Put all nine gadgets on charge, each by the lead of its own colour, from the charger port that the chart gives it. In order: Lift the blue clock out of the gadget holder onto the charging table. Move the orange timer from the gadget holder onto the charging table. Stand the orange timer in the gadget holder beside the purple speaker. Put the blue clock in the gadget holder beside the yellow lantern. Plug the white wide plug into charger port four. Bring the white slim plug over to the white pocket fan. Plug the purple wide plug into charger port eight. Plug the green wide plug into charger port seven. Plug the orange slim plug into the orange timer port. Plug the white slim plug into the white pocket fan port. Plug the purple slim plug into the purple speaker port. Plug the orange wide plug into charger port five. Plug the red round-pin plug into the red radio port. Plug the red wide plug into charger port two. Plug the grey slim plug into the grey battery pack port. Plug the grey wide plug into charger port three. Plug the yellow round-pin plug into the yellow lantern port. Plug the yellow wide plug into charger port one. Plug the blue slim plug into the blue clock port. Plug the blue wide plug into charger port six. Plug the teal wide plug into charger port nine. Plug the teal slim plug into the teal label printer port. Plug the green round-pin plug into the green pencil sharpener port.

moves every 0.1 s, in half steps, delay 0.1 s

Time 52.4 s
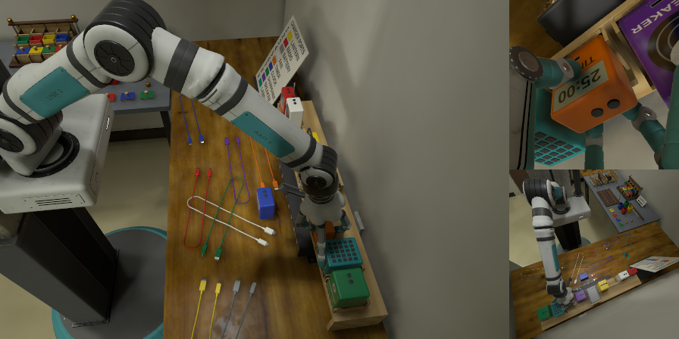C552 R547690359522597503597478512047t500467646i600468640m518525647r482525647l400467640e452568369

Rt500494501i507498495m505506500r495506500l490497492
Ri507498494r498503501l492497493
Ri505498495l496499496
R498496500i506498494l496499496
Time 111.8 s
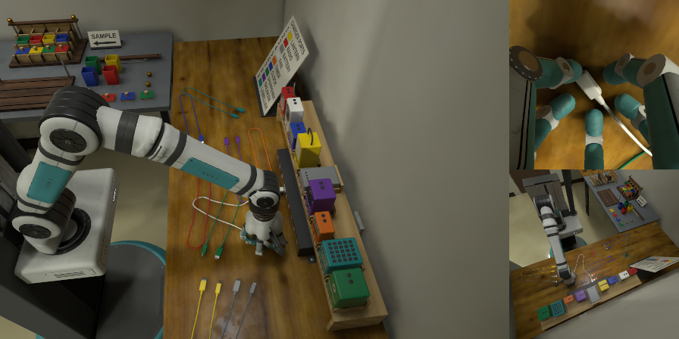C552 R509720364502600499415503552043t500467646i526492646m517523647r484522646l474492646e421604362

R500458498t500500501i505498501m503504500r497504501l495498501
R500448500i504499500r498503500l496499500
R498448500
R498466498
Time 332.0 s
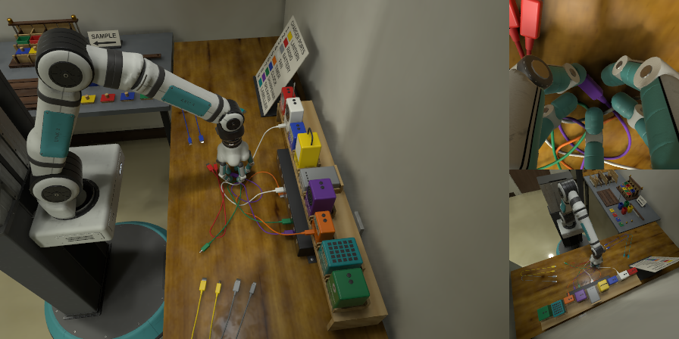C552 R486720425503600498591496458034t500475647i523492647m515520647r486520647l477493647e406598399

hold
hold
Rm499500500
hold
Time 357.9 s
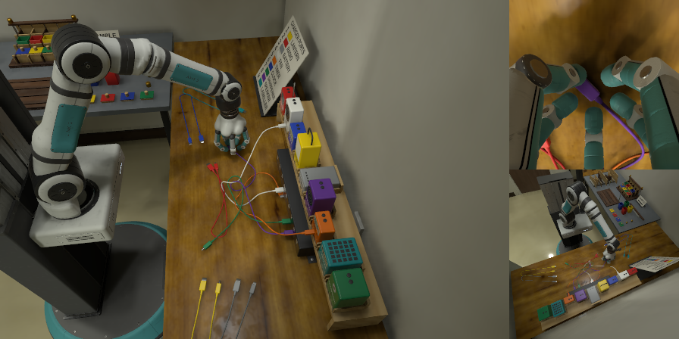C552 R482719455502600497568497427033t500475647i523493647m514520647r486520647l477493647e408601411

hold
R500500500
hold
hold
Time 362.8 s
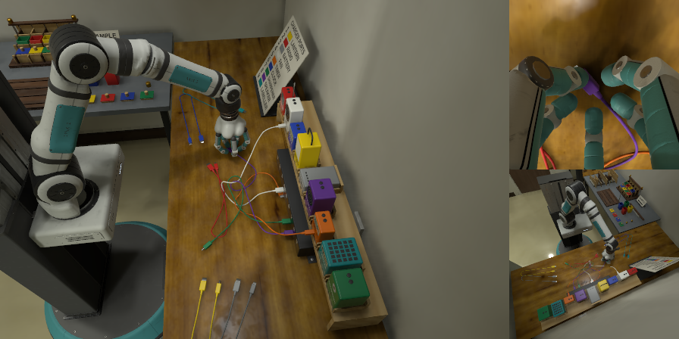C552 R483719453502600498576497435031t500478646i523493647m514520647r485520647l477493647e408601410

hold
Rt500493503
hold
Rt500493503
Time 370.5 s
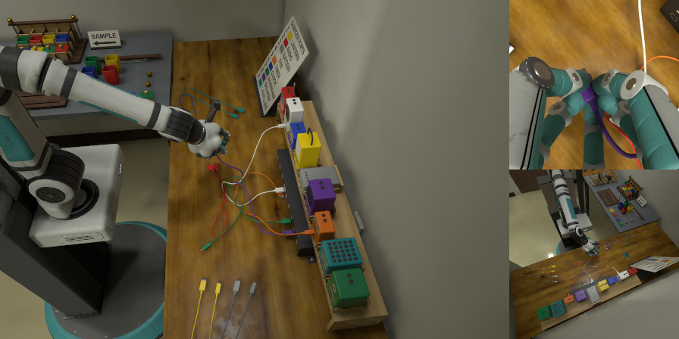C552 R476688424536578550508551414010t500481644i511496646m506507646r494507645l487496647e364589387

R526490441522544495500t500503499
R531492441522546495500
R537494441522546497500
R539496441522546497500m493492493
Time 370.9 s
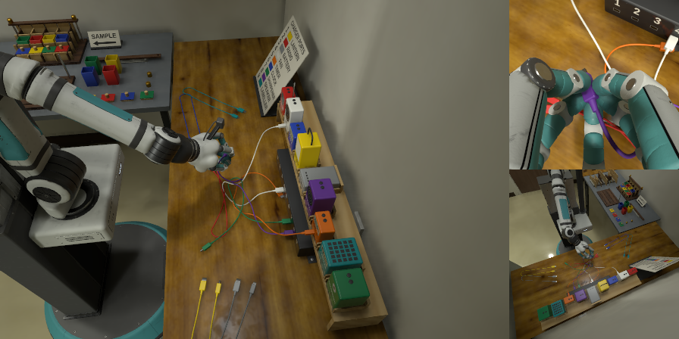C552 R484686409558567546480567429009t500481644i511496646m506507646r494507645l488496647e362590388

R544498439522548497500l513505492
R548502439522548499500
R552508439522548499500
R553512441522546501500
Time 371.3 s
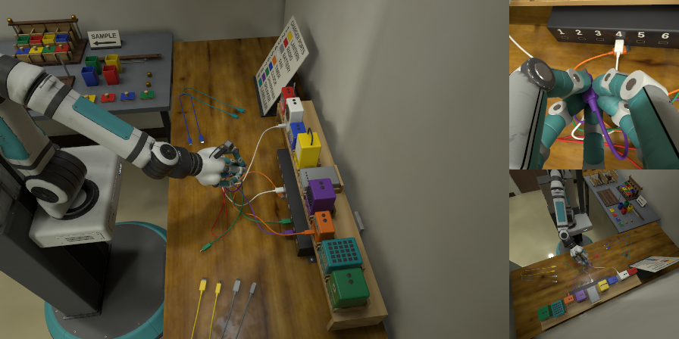C552 R493686397572560536461577449009t500481644i511496646m506507645r494507645l488496647e368589388

R563516442522546503500
R573520444522544503500
R581522448518538502500t500502499
R583520452514534502500i488506493
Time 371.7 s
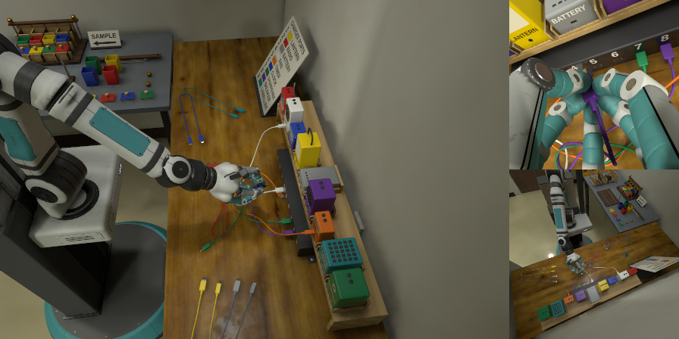C552 R508690384580557520447582478008t500481644i511496646m506507645r494507645l488496647e383590385

R571518462510522502500
R551512473504512500500l514505492
R528504485t500504498i488504493m493491494r507492494l514504492
hold
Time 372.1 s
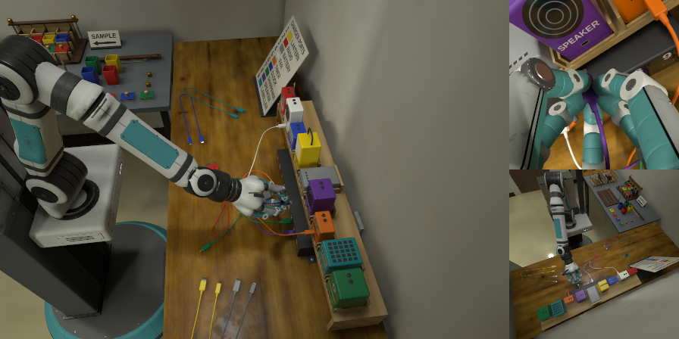C552 R522694376581557512444582491008t500481644i511496646m506507645r494507645l488496647e395593383

hold
hold
hold
hold
hold
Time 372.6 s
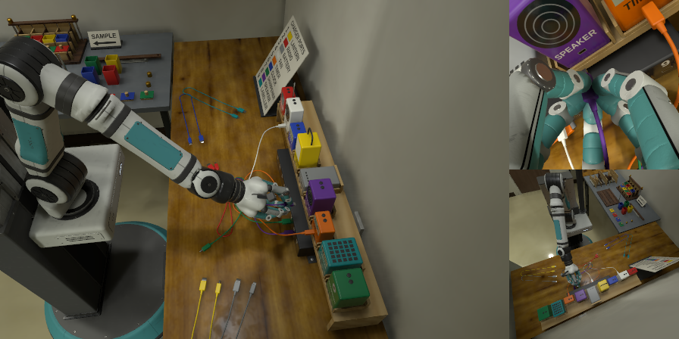C552 R523694377582557511444582491008t500482644i511496646m506507645r494506645l488496647e395593383

R498498500
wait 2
R510504500502500496500
R524510501502502490500
R528514501500502488500
R526514501500502488500
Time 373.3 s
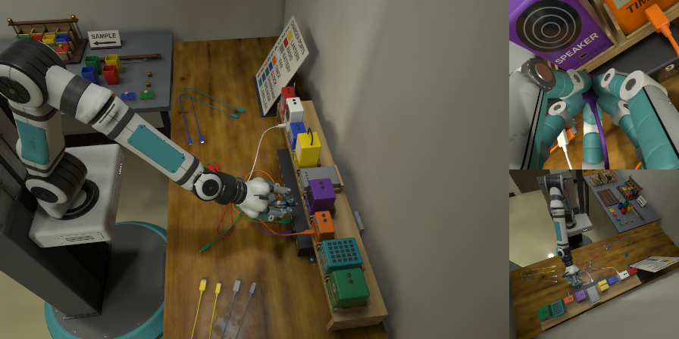C552 R526696377584553511448585492008t500482644i511496646m506507645r494506645l488496647e400594382

R514508500
hold
R498496498
hold
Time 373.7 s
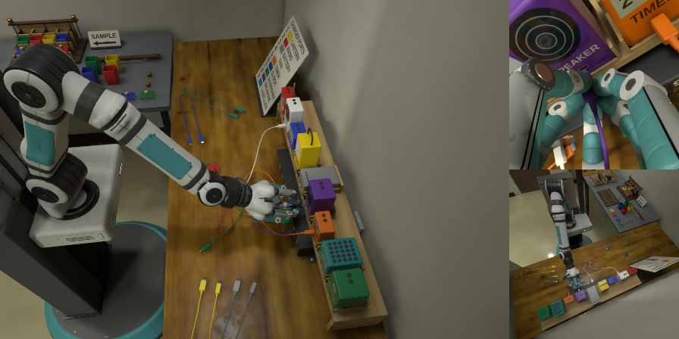C552 R529697377586550511451587493008t500482644i511496646m506507645r494506645l488496647e403595382

hold
R504504500500498500500
R510506500500496500500
R510506500
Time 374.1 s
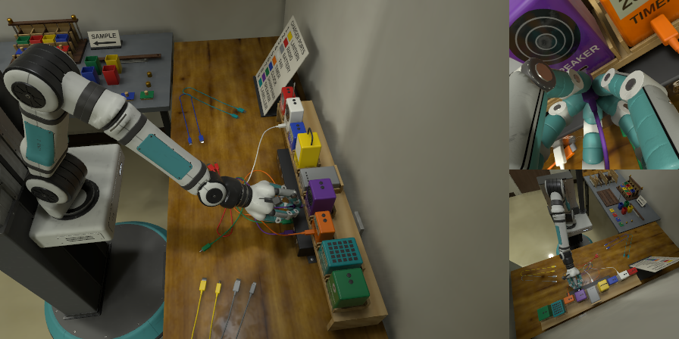C552 R530698377586550512451587492008t500482644i511496646m506507645r494506645l488496647e404596382

R506504502
R502504504
R500502502
R500502500
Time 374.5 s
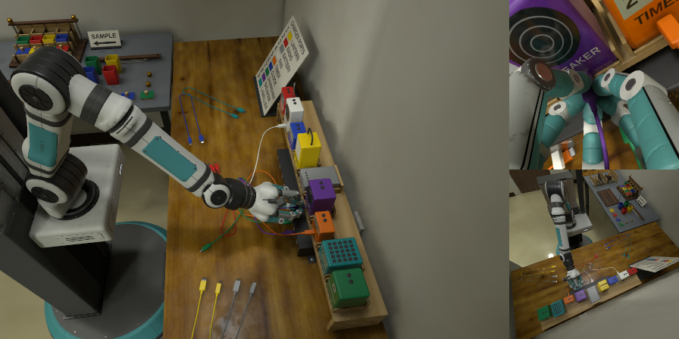C552 R532699378586550512451587492008t500482644i511496646m506507645r494506645l488496647e406597381

R502502500
R502502502
R502500502
hold
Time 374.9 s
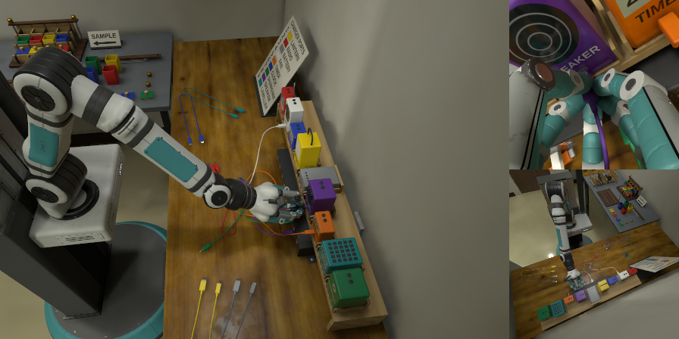C552 R532700378586550512451587492007t500483644i511496646m505507646r494506645l488496647e406597381

R504498500
hold
R506496500
hold
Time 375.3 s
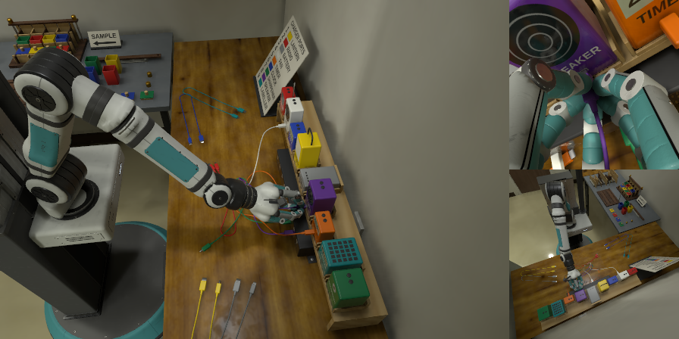C552 R532700378586550512451587492007t500483644i511496646m505507646r494507645l488496647e407597381

hold
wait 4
Rt500504498i485505491m491489491r509489492l517505490
Rt500511494i477508483m486482484r514482484l525507483
R506498500t500514492i472509479m484478479r517479480l529509478
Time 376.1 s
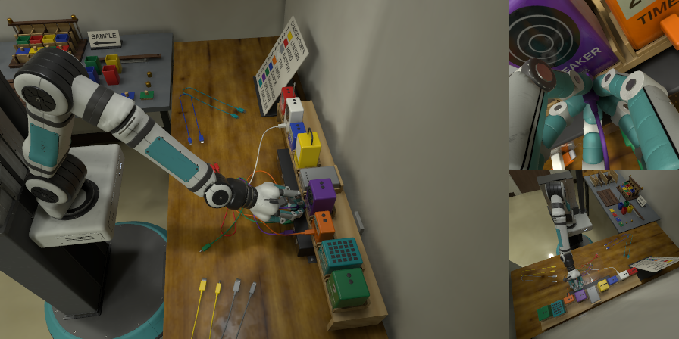C552 R532700378586550512451587492006t500484643i511496646m505507645r494506645l488497646e407597381

R508498500
R510498500
R510500500
R512500500
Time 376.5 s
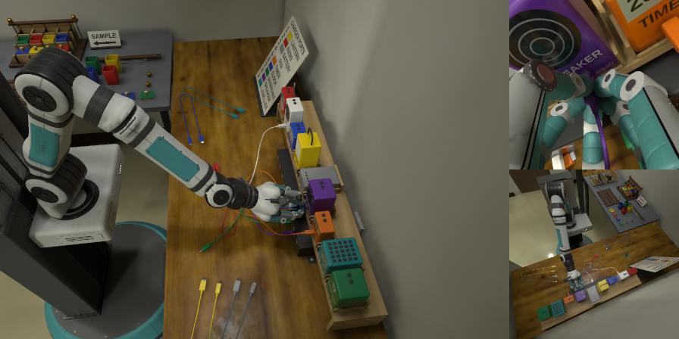C552 R533699378586550512451587492005t500485643i510497646m505506645r494506645l488498646e407597381

R512498500
R512500500
R512500500
hold
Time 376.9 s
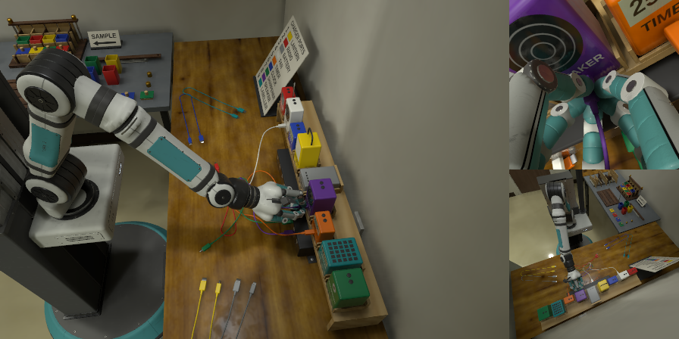C552 R534699378586550512451587492004t500485642i510498645m505506645r494506645l488498646e408598381

hold
R504500500
R500500500
R496500500
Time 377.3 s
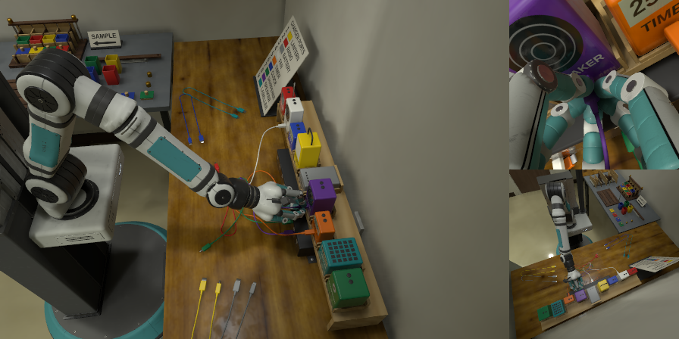C552 R534699378586549512451587492004t500485642i510498645m505506645r495506645l488498646e408598381

R494500500
R494500498t500510494i475507482m485482483r514482483l526506482
R494500498t500508495i479506485m487485486r512485486l522506485
Rt500510494i476507483m486483484r514483484l525507482
Rt500512493i474508480m484481481r516481481l528508479
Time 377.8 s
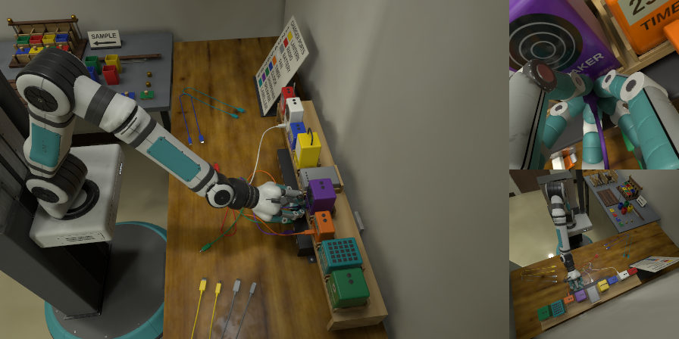C552 R534699378586549512451587492005t500484643i510497646m505505645r494505645l488497646e407597381

Rt500513492i472508479m484480480r516480480l529508478
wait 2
R498500500
R500500500i473508480l528508479
Rt500509495i481506486m489487487r511487487l520505485
R500500498t500500501i497500496m499501497r501501497l504500495
Rt500494503i509496500m507511501r494511501l492496500
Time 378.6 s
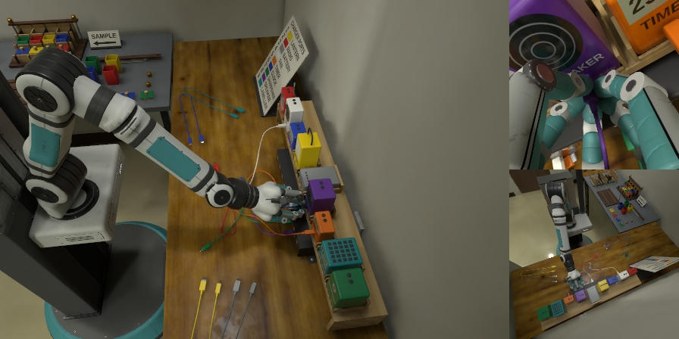C552 R534699378586549512451587492006t500484643i511497645m506506644r494506645l488497646e407597381

Rt500493504i511496501m508512502r493513502l491496501
R500500500t500493504i511495503r494510503l491495502
Rt500496502i506498502l495498501
R500494500t500495502i503499501m502503501r498503501l497499501
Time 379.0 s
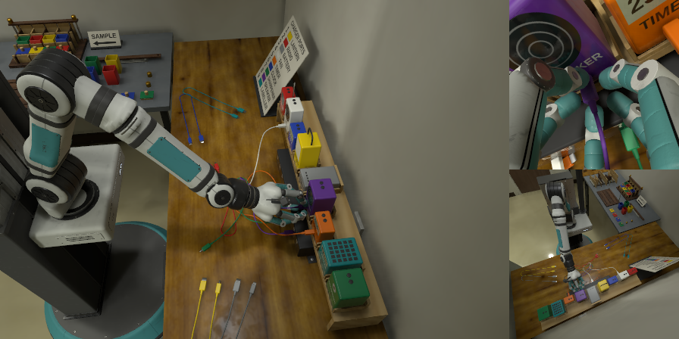C552 R534700378586550512451587492027t500479646i522493647m513517646r487518647l479493647e407598381

R498488500t500495501l499500500
R494480500t500493501i502500500m501502500r498502500l498500500
R490472498t500494501i500500499r499501500l499500500
R484462496t500493501i503499500m502503500r498503500l497499500
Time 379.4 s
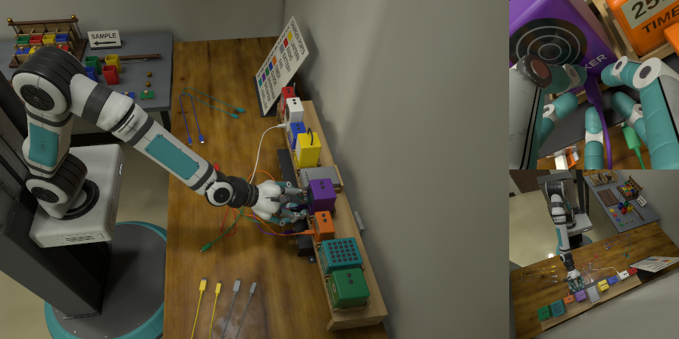C552 R532695378586550512451587492035t500472647i523493646m514519647r486520647l477493647e404596382

R482458496t500497500
R488470498t500501499
hold
hold
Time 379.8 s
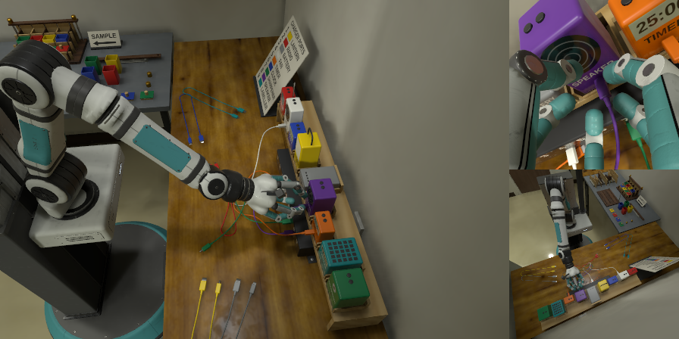C552 R530690378586550512451587492039t500472647i526492647m516522647r484522647l475492647e399594382

Rt500501500
hold
R482498500498496500500t500497500i503499500m502503500r498503500l496499500
R456498501492492502500t500493500i507498500m504506500r496505500l493498500
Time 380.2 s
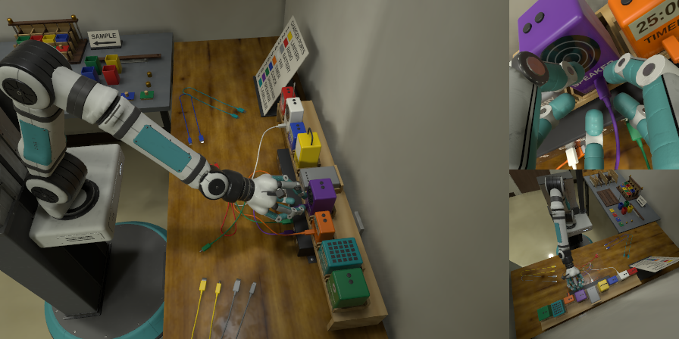C552 R529691378586550513451587491040t500472647i526492647m516522647r484523647l474492647e398594382

R430496506482480504500t500494500
R412498512466462503500
R412500518458450503500
R423502526456446505500
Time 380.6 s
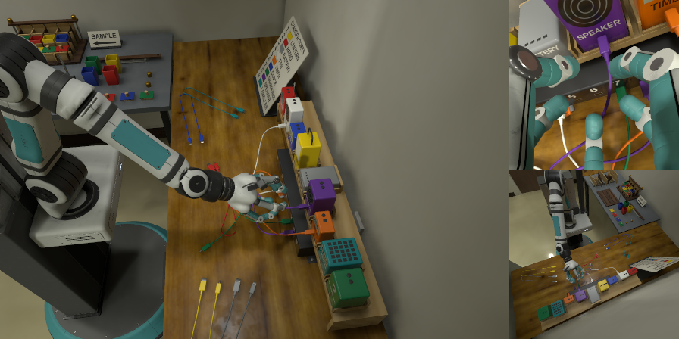C552 R512690381581555522456580460051t500466647i532490647m520527647r480527647l468490647e385590384

R441502535456444505500
R457502543456442505500
R467504545458442505500
R475502545458442505500
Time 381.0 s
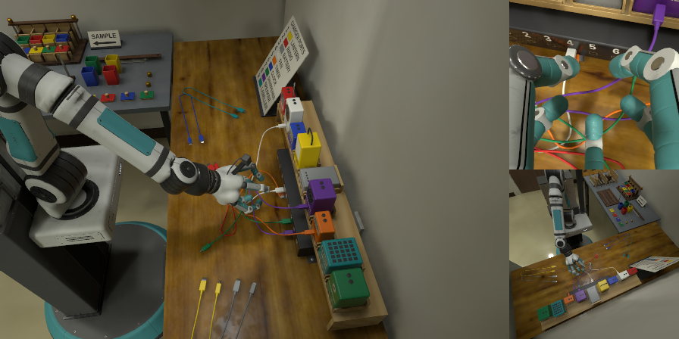C552 R501691390567567533479559422052t500466647i533490647m520528647r480527647l468490647e379590385

R479502545458442505500
R481502548458444503500
R483502546458444503500
R483502546458444503500
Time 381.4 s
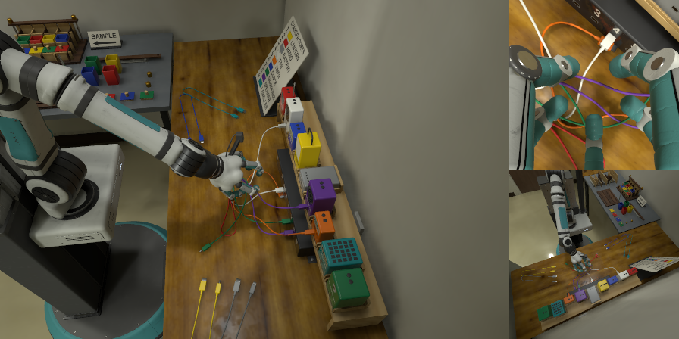C552 R496693401549581533521526406052t500466647i533490647m520528647r480527647l468490647e378590386

R485502546456444501500
R485504546456444501500
R485504546456444501500
R485504548456444499500
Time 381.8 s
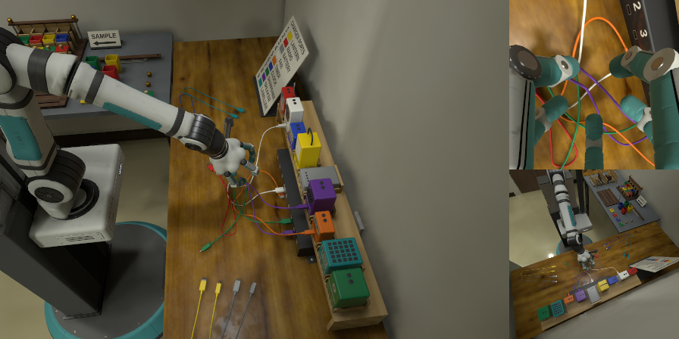C552 R493694410537590524555499416052t500466647i533490647m520528647r480527647l468490647e380590388

R483506550456446499500
R481510552456446499500
R479520551456446499500
R479530549456446501500
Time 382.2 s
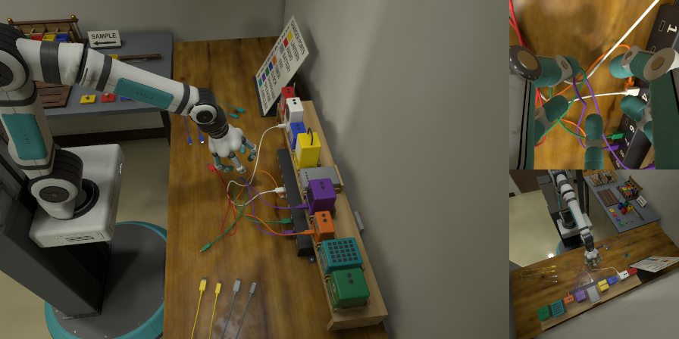C552 R488698423532595504585473455052t500466647i533490647m520528647r480527647l468490647e383590391

R479538541462454503500
R481544530474468503500
R486534514486484502500
R492514504494494500500
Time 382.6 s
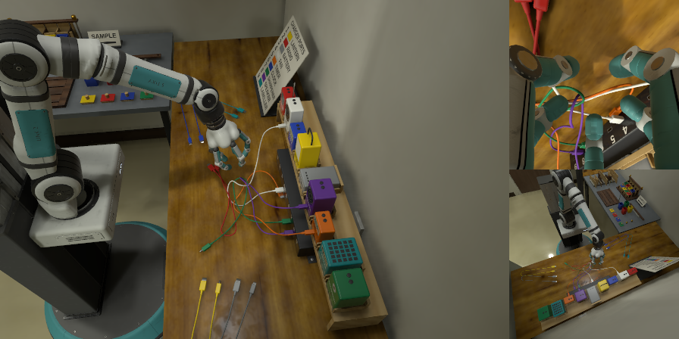C552 R485706428530595493593469479052t500466647i533490647m520528647r480527647l468490647e388591395

hold
hold
R500498498
hold
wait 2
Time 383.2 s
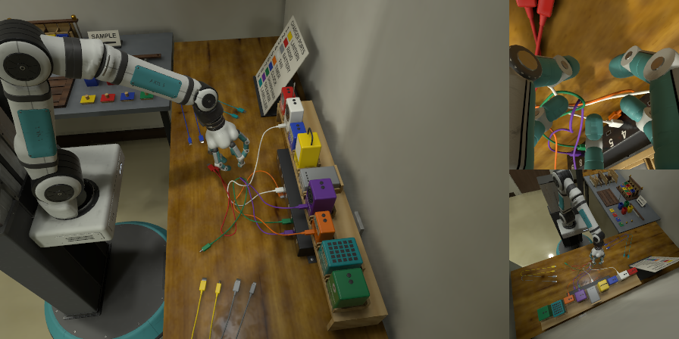C552 R485706428530595493593469479052t500466647i533490647m520528647r480527647l468490647e388591396

R500498496
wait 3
Rt500503501i499500500m500500501l500500501
Rt500516501i498502503m499500504r502499503l500502504
Rt500537496i496504507m496495507r501502507l504506507
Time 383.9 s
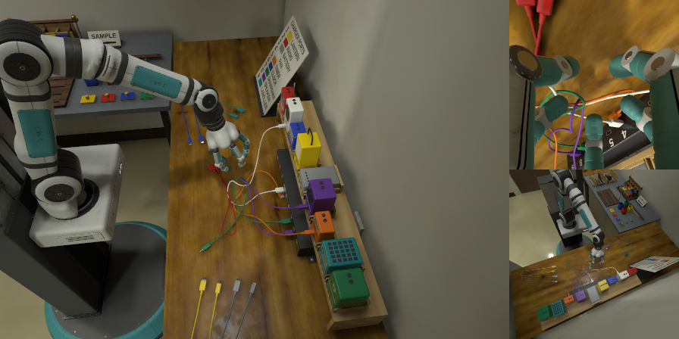C552 R485706428530595493593469479049t500471648i532490648m520528648r480527648l467490648e388591396

Rt500548488i496505508m496495507r507495507l504507507
Rt500540485i494505504m495494504r507494505l506507504
Rt500525486m496495501l505504501
Ri495502500m497496500r503497500l505502500
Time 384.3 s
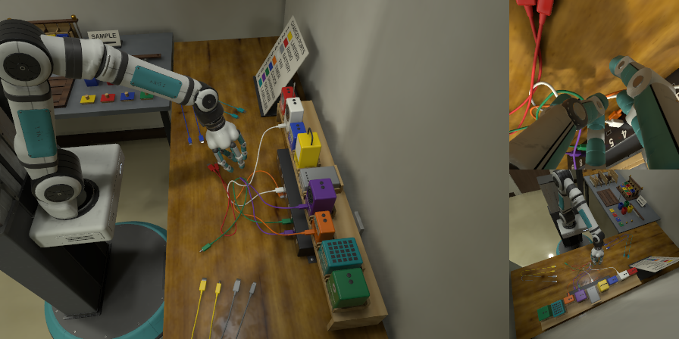C552 R485706428530595493593469479035t500518637i529495655m517524655r485525656l470497656e388591396

Rt500503497i497501499m498497499r501498499l504501499
Rt500494505i494501492m493490490r503495493l506500492
Rt500488509i494499476m497496476r501495476l506497476
Rt500480513i501496461m501500461r499497460l499494460
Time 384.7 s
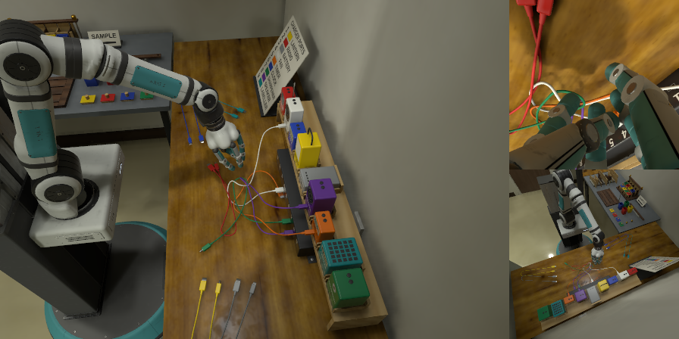C552 R485706428530595493593469479024t500520634i520497650m510515650r490518651l479499651e388591396

Rt500484510i506495466m506509463r494505462l494494465
Rt500481511i508496480l492495480
Rt500492504m501504489r499504489
Rt500495502i504498497m502503497r499503497l497499497
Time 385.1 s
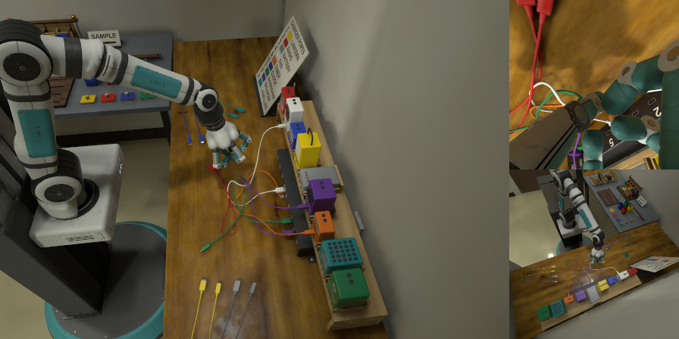C552 R485706428530595493593469479019t500502646i524493612m515520609r485520610l476492612e388591396

Rt500498501i502499496l498499496
R500512498l499500497
R504536496
R510550494
